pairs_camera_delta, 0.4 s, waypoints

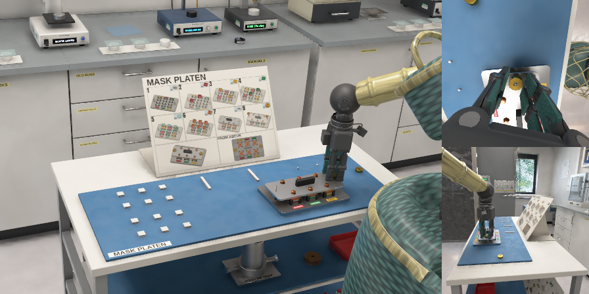R 328 72 1840, -6 89 46, 6 46 -88, 30. Camera 963, 6 -89 -46

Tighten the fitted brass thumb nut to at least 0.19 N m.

position x=+0 y=+1 z=+1 rotation rx=+3.2 ry=-43.0 rz=-22.3
